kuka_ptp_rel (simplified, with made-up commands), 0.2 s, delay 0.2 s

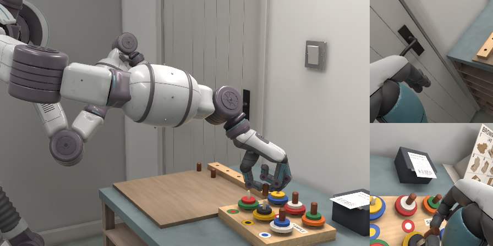R joints 101 57 -93 80 -123 52 -127, 864 -477 108, -1 -1 -100, 96 -29 0, 3, tips 24 41 133, 27 73 135, 9 56 78. L joints 44 -23 17 139 -19 -115 -32, 561 217 207, 0 0 -100, -100 0 0, 119, tips 21 13 152, 30 -130 154, 6 -130 154. Torso joints 494. Base. Camera 634 -1710 571, 2 97 -22, 100 -2 0

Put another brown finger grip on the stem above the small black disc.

R: PTP_REL {A1 -0.89, A2 -0.35, A3 -0.07, A4 -0.58, A5 -0.56, A6 -0.84, A7 0.41}
R: GRIP(0.0)
